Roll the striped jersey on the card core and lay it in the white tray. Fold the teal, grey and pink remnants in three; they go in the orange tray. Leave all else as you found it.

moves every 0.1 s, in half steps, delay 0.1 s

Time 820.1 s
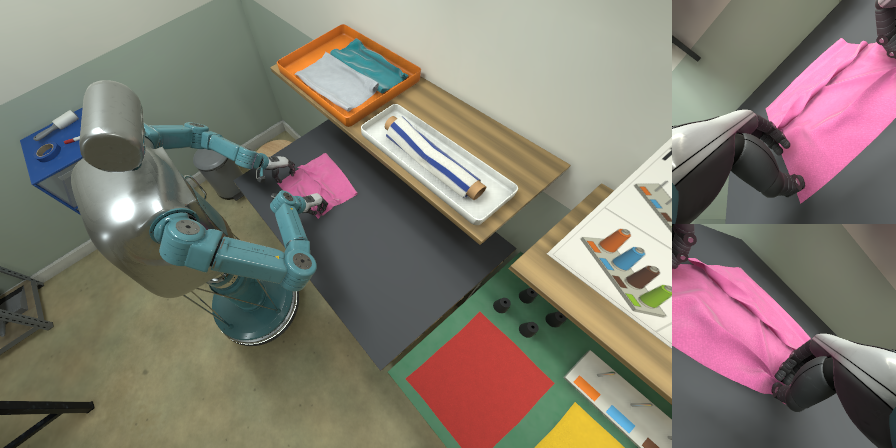C560 R443765418502600503580497559005t516540621i521558623m504562624e443706332 L409761463501600501420502440044t515483624i521424625m504424626e326714487

Rt500504499i500498499m500499500
R497510496t502515494i499490496m500496498
R496510497500500498500t503522490i499485494m500492497
R498508498
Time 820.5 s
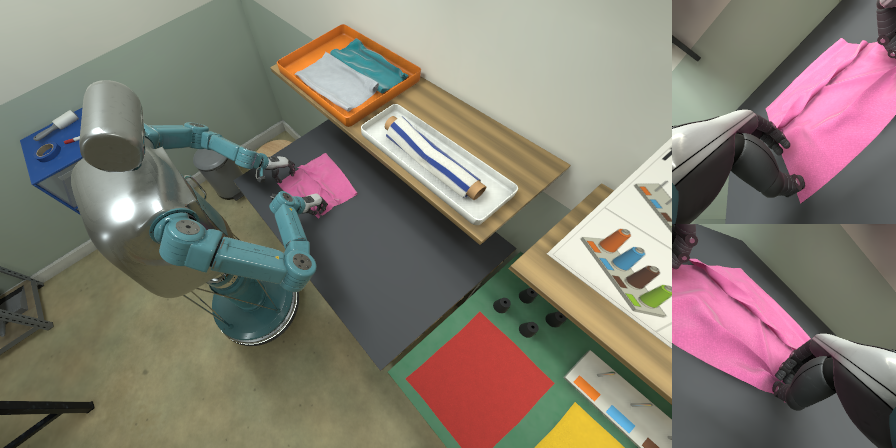C560 R443766418503600503580495559000t516543621i520557623m504559623e443707332 L409761463501600501420502440044t515483624i521424625m504424626e326714487

R498508498500500498500t503520491i500486495
R499508496500500498500i500485494
R499508496503500496500t503520490i500484494m500494498
R498510498503500496500t503521490
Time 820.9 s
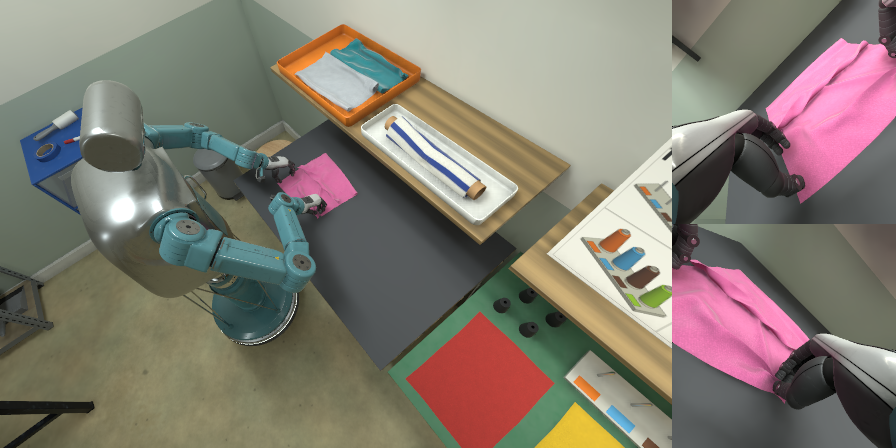C560 R443766418506600505580492559000t516544621i520558623m504559623e442707331 L409761463501600501420502440044t515483624i521424625m504424626e326714487

R498510498503500496500
Ri499483493m500494498
Rt503522489
R498510498498500500500m501494498
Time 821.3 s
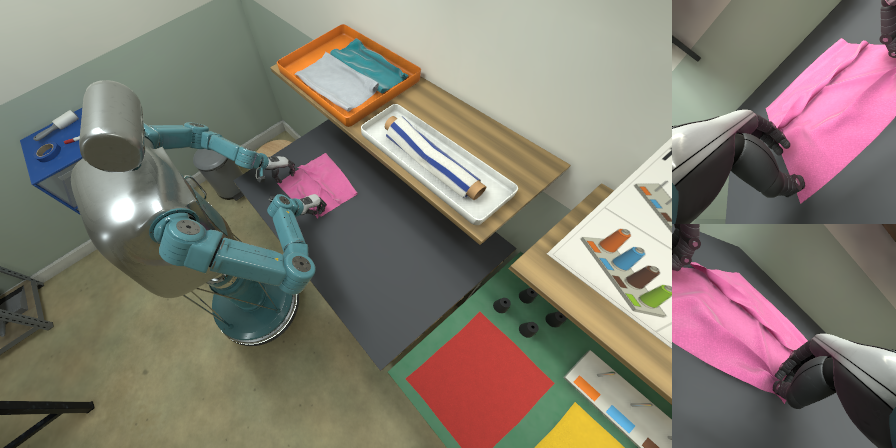C560 R443765418507599507580490559000t515544621i519558624m504557623e442707330 L409761463501600501420502440044t515483625i521424625m504424626e326714487

Rm501494498
Ri501482493
hold
hold
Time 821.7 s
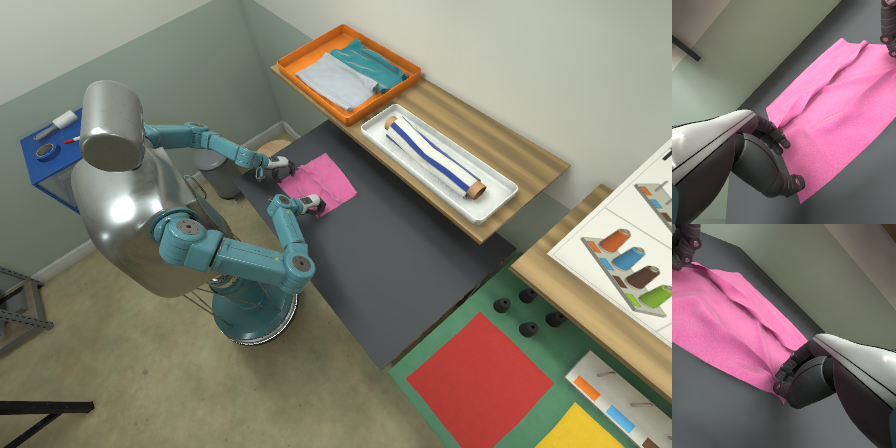C560 R443765418508599507580490559000t516544621i522558624m505557623e442707331 L409761462501600501420502440044t515483624i521424625m504424626e326714487

Rm500493497
Ri498482492
Rt503523489
L500502500
L500504498
Ri500481492 L501506496
L503506494
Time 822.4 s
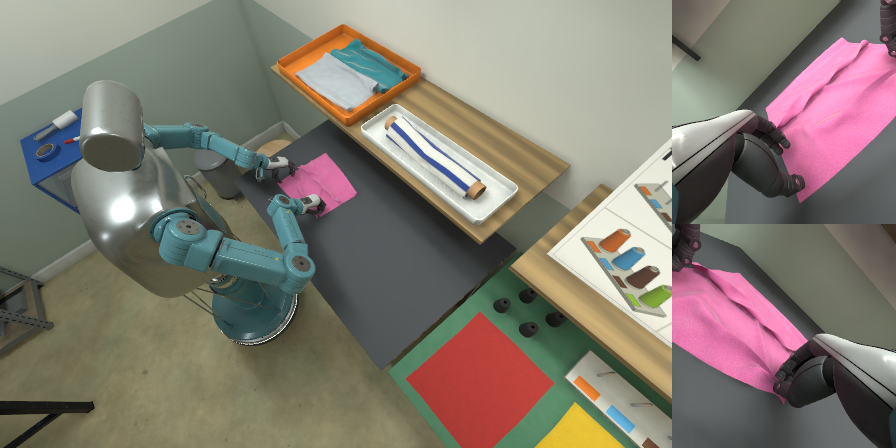C560 R443765418508599507580490559000t515544622i520558624m504557623e442707331 L409762462501600501420502440044t515483624i521424625m504424626e326714487

L503508496500500502500
L501508496
hold
hold
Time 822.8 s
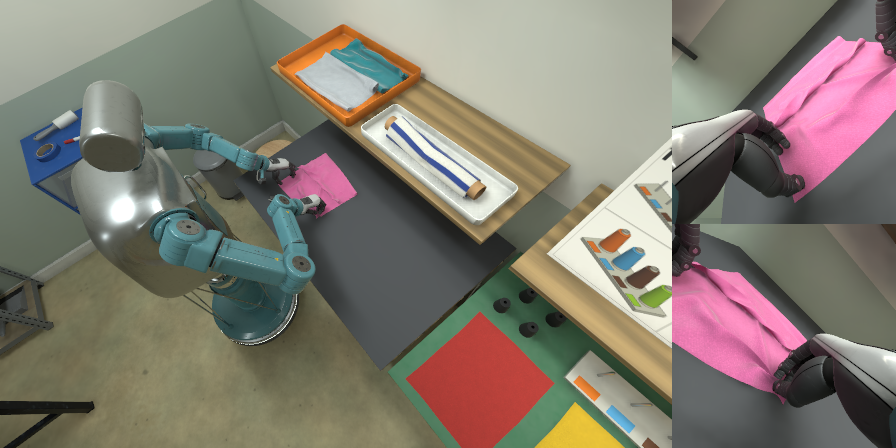C560 R443765418508599507580490559000t516544622i522558624m504557623e442707331 L409763461501600501420501440044t515483624i521424625m504424626e326715486

hold
hold
hold
L504502501
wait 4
L500502500
L500504500
L500506500
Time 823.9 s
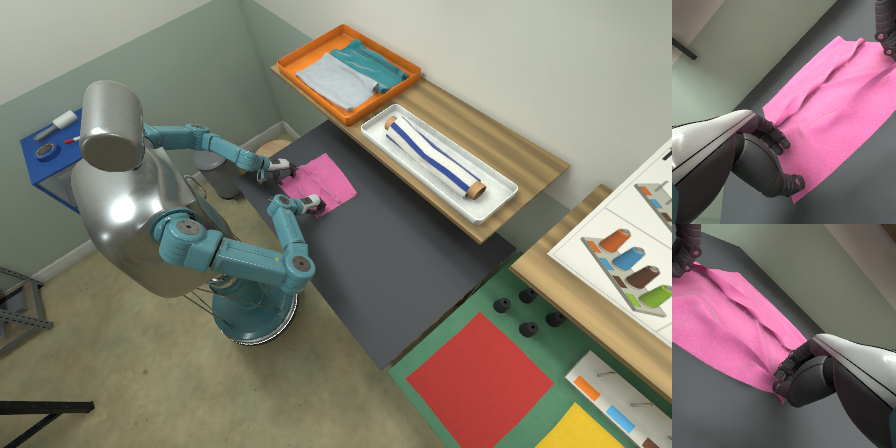C560 R443765418508599507580490559000t516544622i522558624m504557623e442707331 L409763461501600501420501440044t515483624i521424625m504424626e327715486

L500506500
L500506500498500500500
L500506500
L500506502
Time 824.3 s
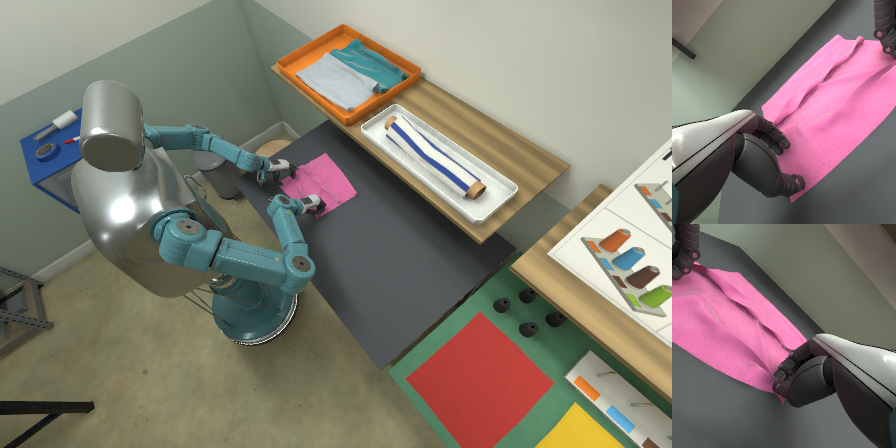C560 R443765418508599507580490559000t516544622i522558624m504557623e442707331 L409764461501600500420501440044t515483624i521424625m504424626e326715485

L500506502
L500506500
L500508500
R500500500500500500500 L500500500t501499500
Lm500499500
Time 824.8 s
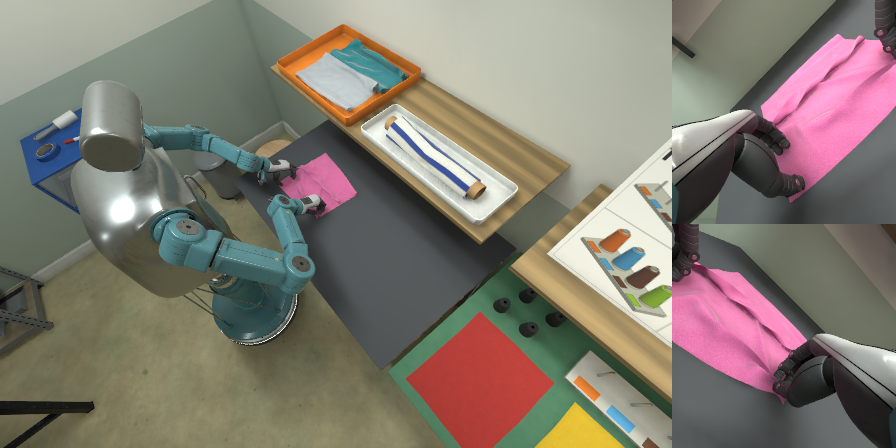C560 R443765418508599507580490559000t516544622i522558625m504557623e442707330 L409765461501600500420501440044t515483624i521424625m504424625e326716485

hold
hold
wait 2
L500502500
L500504500
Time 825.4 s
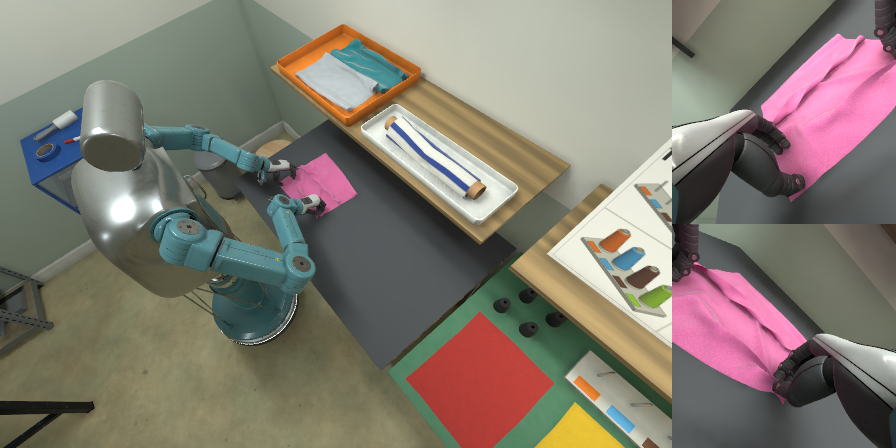C560 R443765418508599507580490559000t516544622i522558625m504557623e442707330 L409765461501600500420501440044t515483624i521424625m504424625e326716485

L500508500
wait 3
L500510500
L500508500i500499500
R502502500
hold
Lt500497500i500501500m500501500
Lt501486498i500508499m500504499
Lt502475494i499515497m500508498
Lt503467490i499520495m500511497
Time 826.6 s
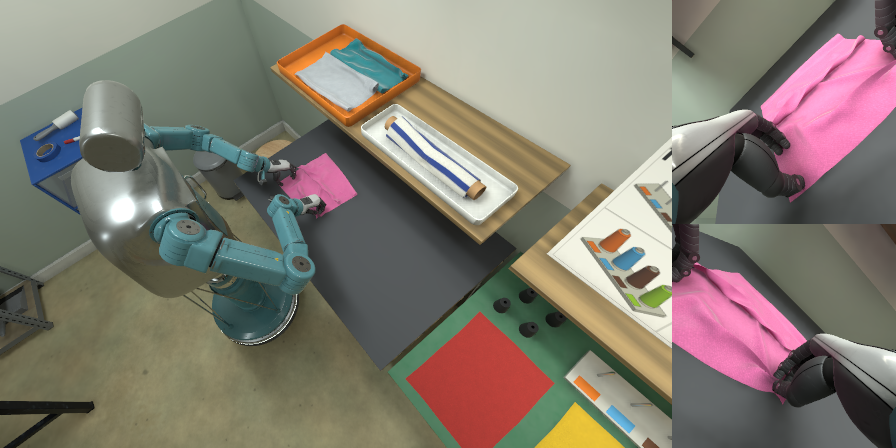C560 R443765418508599507580490559000t516544622i522558625m504557623e442707330 L409765461501600500420500440036t515478624i521428625m504426624e326716485

Lt503474491i499518495m500510498
L498506500t501488496i500511497m500508499
L498506500t500498501i500505500m500504501
Lt500501502i500503500
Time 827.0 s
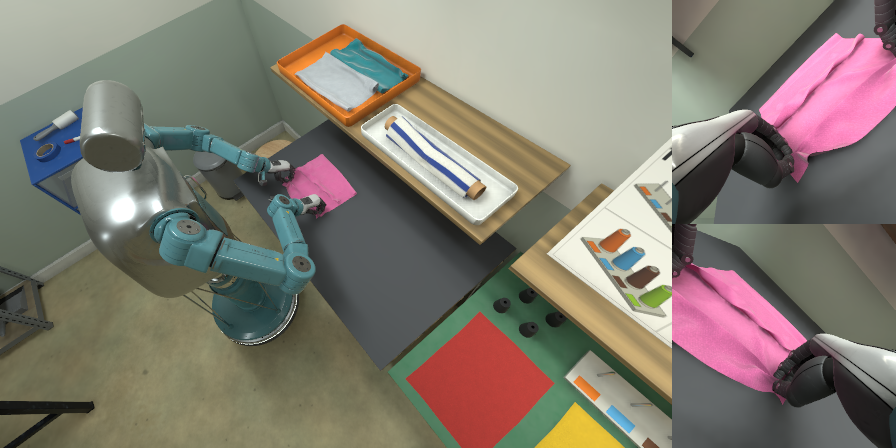C560 R443765418508599507580490559000t516544622i522558625m504557623e442707330 L409766461501600500420501440001t517455618i520441622m504438622e326716485

L498508500502500500500t499504503i500502501
Lt499505503i500500501m500500501
L496510497500500500500t499505502
Lt499506502i501497501m500499501
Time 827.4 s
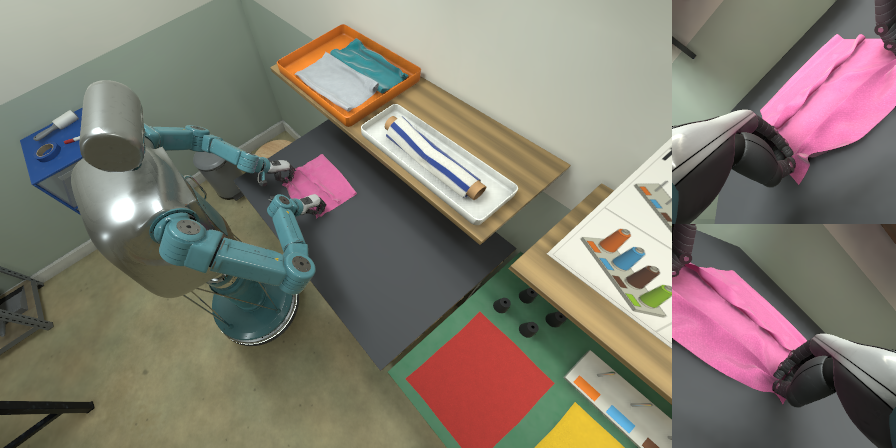C560 R443765418508599507580490559000t516544622i522558625m504557623e442707330 L409766461502600501420502440003t516459621i520442623m504439623e326716485

L496510497500500500500t499510503i501495502m500499502
Lt499512504i501494503
Lt499508503i500498502m500501502
L496510497500500500500t500498500i500502500m500501500
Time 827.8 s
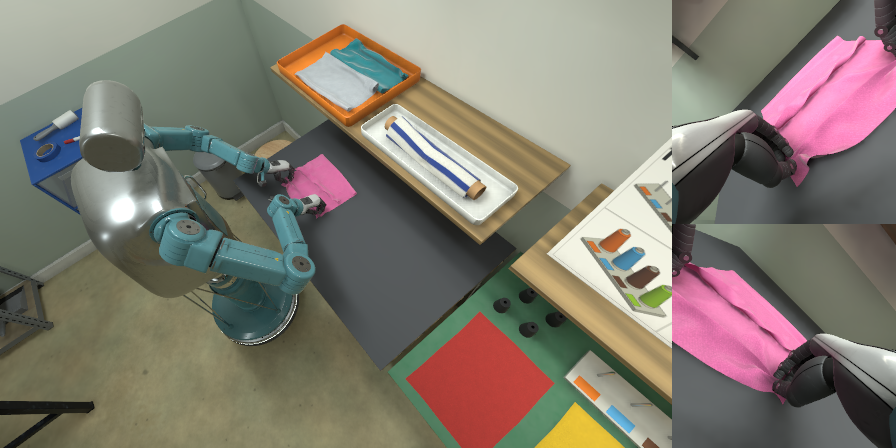C560 R443765418508599507580490559000t516544622i522558625m504557623e442707330 L409765461503600502420504440007t516462622i521440625m504439625e325716485

L496510497502500500500t502484494i499510496m500505498
L496510497502500500500t503474488i499517492m501509496
L498508500502500498500t503477489
hold
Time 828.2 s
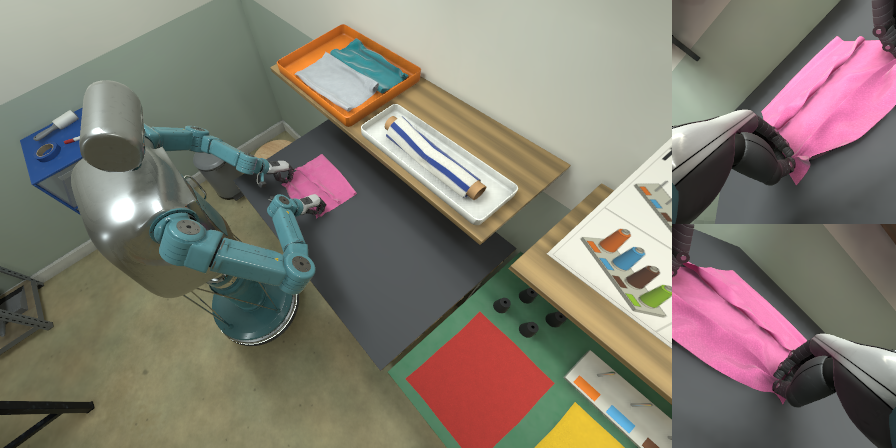C560 R443765418508599507580490559000t516544622i522558625m504557623e442707330 L409765461504600503420505440000t516457621i520443623m504444623e325717485

L496508499503500496500t503479490i500516494m500505498
L496508499503500496500t503478490m500506498
L498508500503500496500t503478489i499517493
Lt503478489m500506497
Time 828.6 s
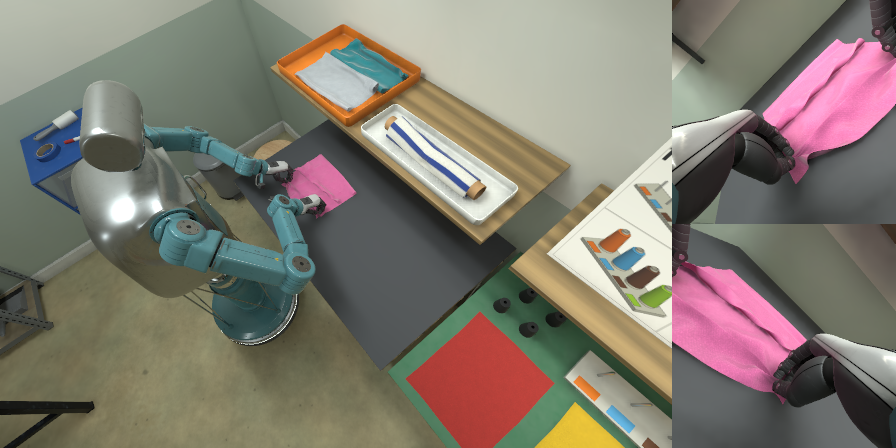C560 R443765418508599507580490559000t516544622i522558625m504557623e442707330 L409765461507600505420509440000t516455621i522443624m504445623e324717484

Li498518492m500507497
hold
hold
Lt503477489
hold
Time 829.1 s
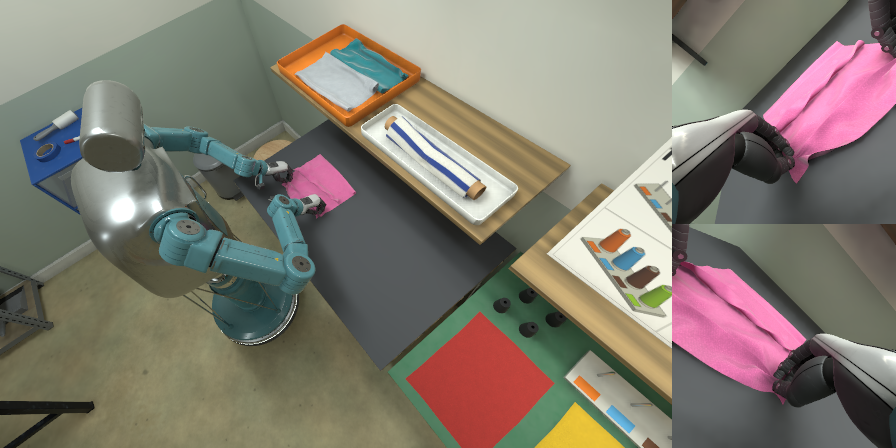C560 R443765418508599507580490559000t516544622i522558625m504557623e442707330 L409765461508599506420510441000t516455622i521443624m504446623e324717484

hold
R502498502 L500506502i498519492
R503492504 L502500502t503477488
R507486505 L505494507502500502500
R507482505t503523488 L507486507i503520491
R507480505 L507478507m501506497
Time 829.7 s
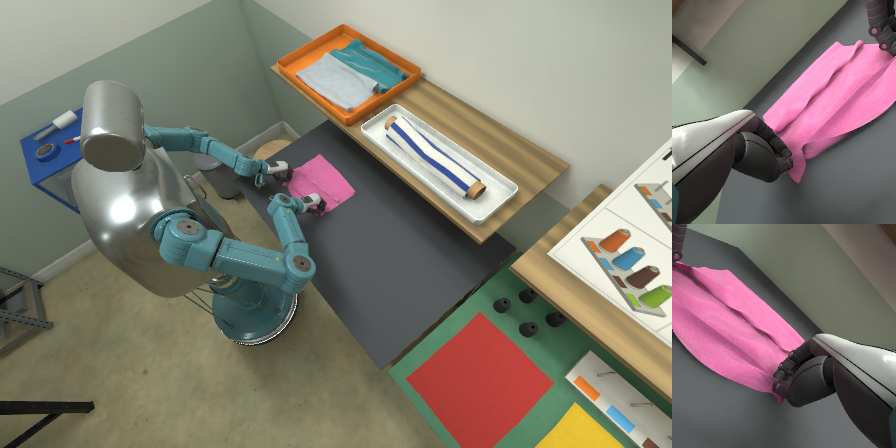C560 R444763418508599507580490559000t516544622i522558625m504557623e443707331 L409765462507600506420509441000t513455622i517442625m504446623e325717485

R509480505 L507474507
R509480505 L509474509t504477488
R509480505 L509474509i497518492
R509480505 L511476510
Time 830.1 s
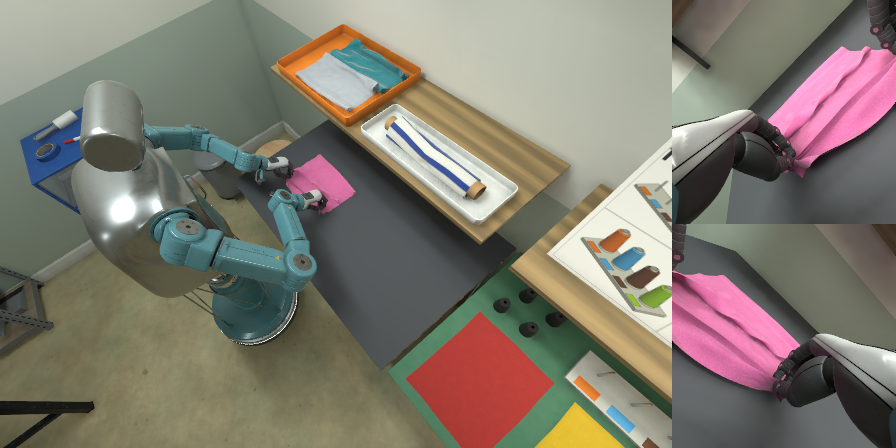C560 R446759419508599507580490559000t516544622i522558625m504557623e444705331 L411759463507600506420510441000t515453621i523445624m504447623e326715486

R511480508 L513478510
R515480510 L517480512m500506498
R517482510 L517480512
R517486512 L518482513i497518491
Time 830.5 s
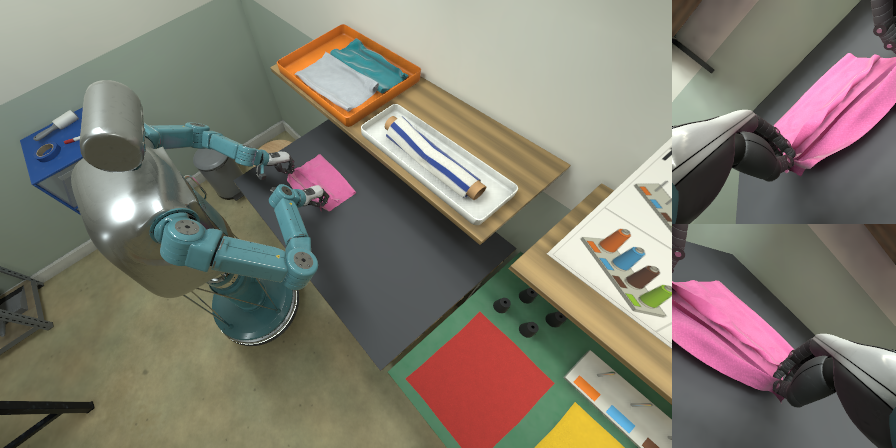C560 R448755421508599507580490559000t516544622i522558625m504557623e445703333 L414755466507600506420509441000t514453621i522445625m504447623e328713487

R518488515 L520486513t504477488m501506497
R518492515 L520494515i496517492
R518498513e507490511 L520498515t503487493i496506498m501506497e512490504
R518500513 L520500515t503491495i497506498e512490504
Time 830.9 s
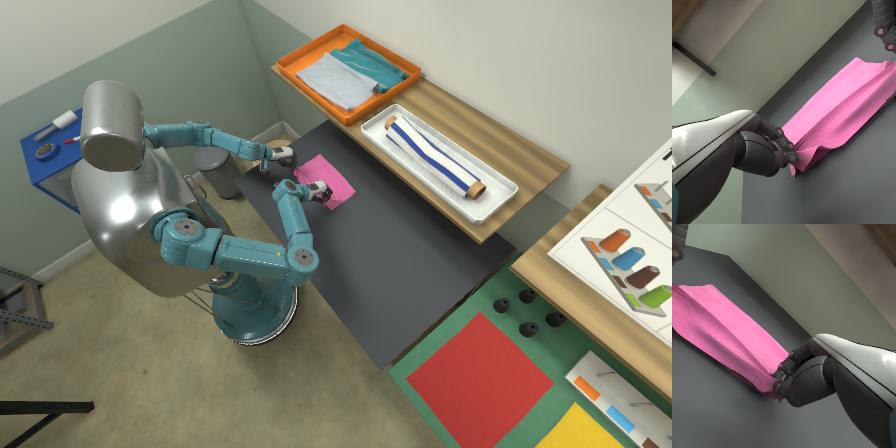C560 R452753424508599507580490559000t516544622i522558625m504557623e446701335 L418752468507600506420509441000t515441616i521455620m504448623e331711487

R520502513 L522502517500500498500t504491495i499508497e512492502
R520504513 L522506517m501506497
R520502513 L522506515i499509495
R518502515 L522506515t505490494
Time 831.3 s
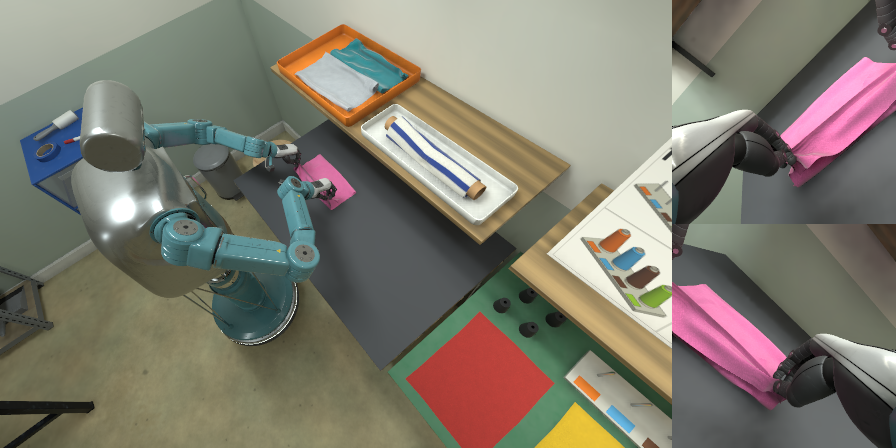C560 R456753427508599506580490559000t515545622i522558624m504557623e447701337 L423753472508600506420510441000t512441616i520454621m504448624e333710488

R516504514 L520506515
R517508512 L518510515
R517512510 L518514513
R515514510 L517516510
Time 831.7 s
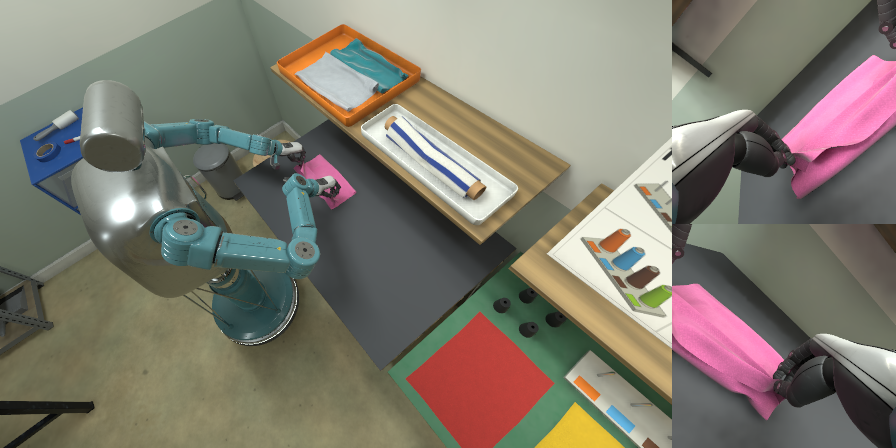C560 R460754430508599506580490559000t515545621i522557624m504557623e446701339 L427755475508600506420510441000t512441616i519455621m504449624e336710487

R513518510 L517518510
R513518508 L513520512
R511518508 L511520510
R509514507 L509516505
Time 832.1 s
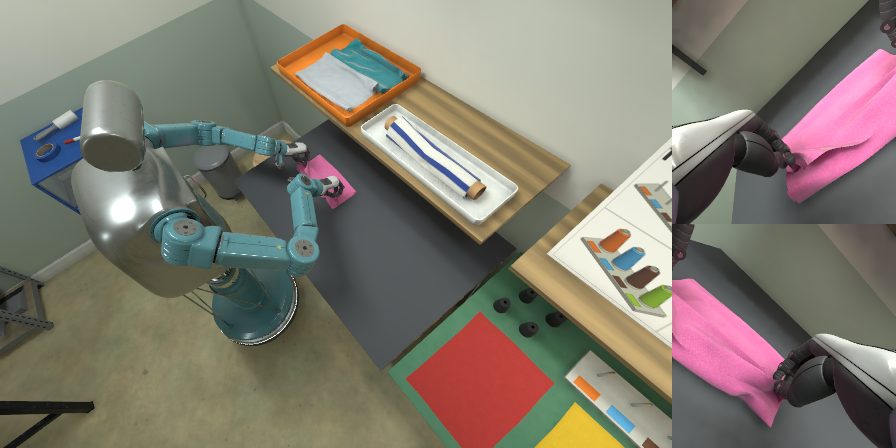C560 R463758432508599506580490559000t515545621i522557624m504557623e446702341 L430759478508600506420510441000t512441616i519455621m504449624e337711485

R505510505 L508512503
hold
hold
hold
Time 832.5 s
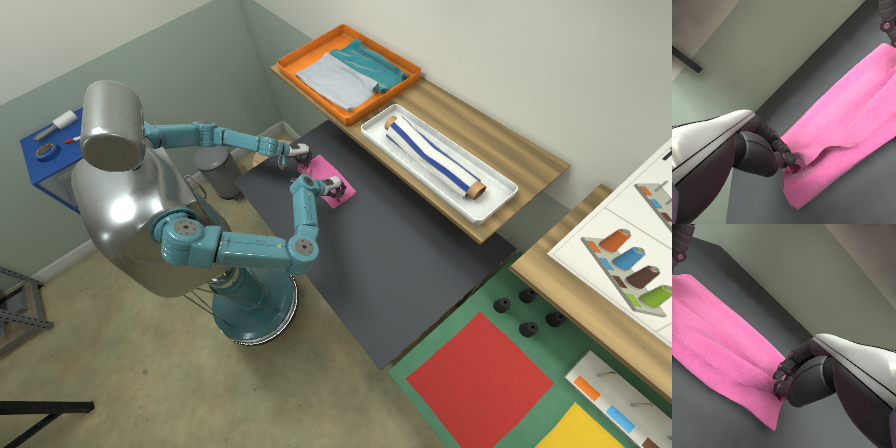C560 R464760433508599507580490559000t515545621i522557624m504557623e445703342 L431761478508599506420510441000t512441616i519455621m504449624e338711484

hold
hold
hold
hold
hold
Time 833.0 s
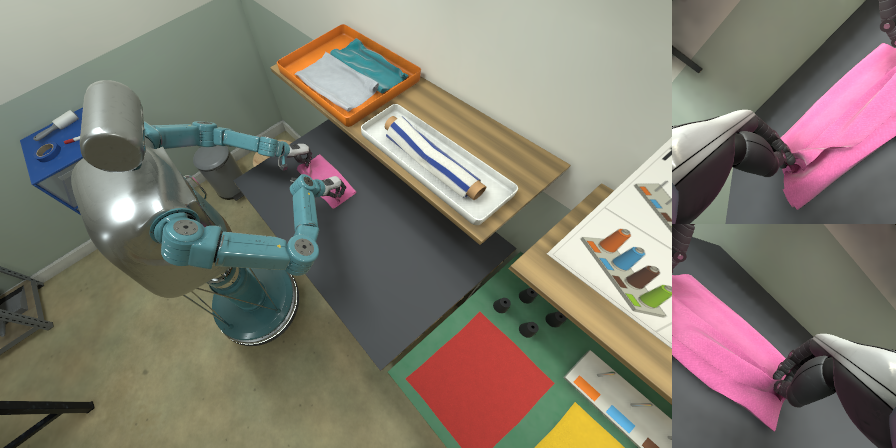C560 R464760433508599507580490559000t515545621i522557624m504557623e445703342 L431761478508599506420510441000t512441616i519455621m504449624e338711484

hold
hold
hold
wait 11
Rm500493497
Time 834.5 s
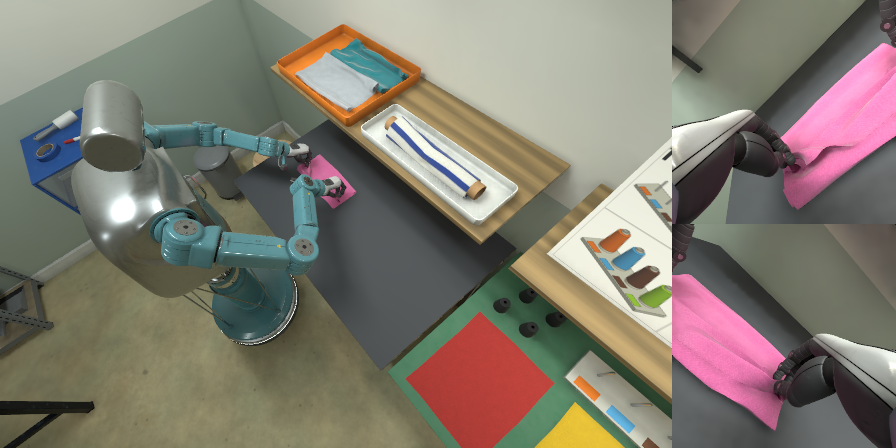C560 R464760433508599507580490559000t515545621i522557624m504557623e445703342 L431761478508599506420510441000t512441616i519455621m504449624e338711484

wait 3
Rm501493497
Ri497482492
hold
Ri499481492
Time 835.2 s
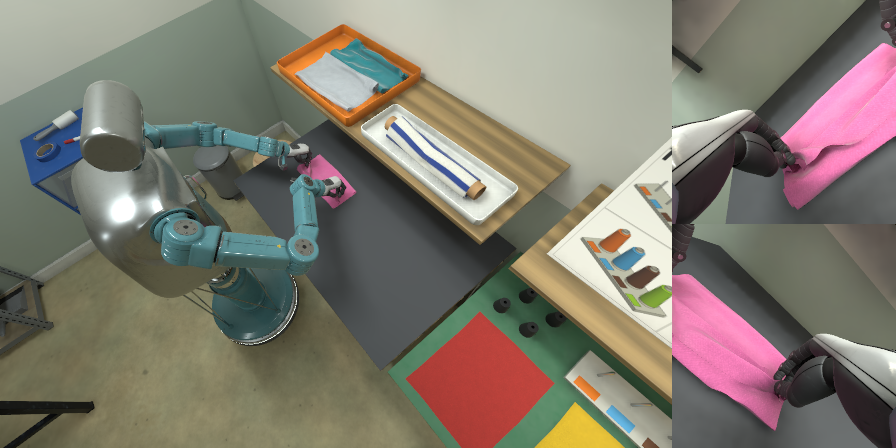C560 R464760433508599507580490559000t513545621i518558624m504557624e445703342 L431761478508599506420510441000t512441616i519455621m504449624e338711484

hold
hold
Rt504522489m500492497
Ri493487494
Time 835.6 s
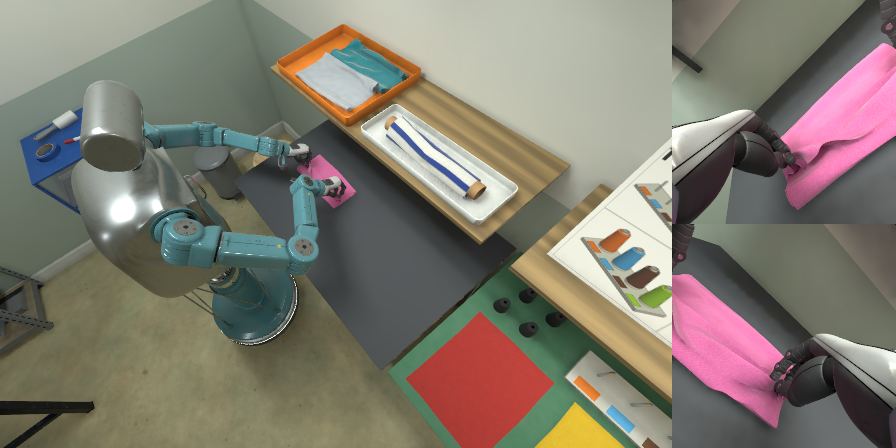C560 R464760433508599507580490559000t514546621i527552623m504557624e445703342 L431761478508599506420510441000t512441616i519455621m504449624e338711484

Rt504522489i493487494
Ri495485493
Rt507522489i499483492m501490496
hold
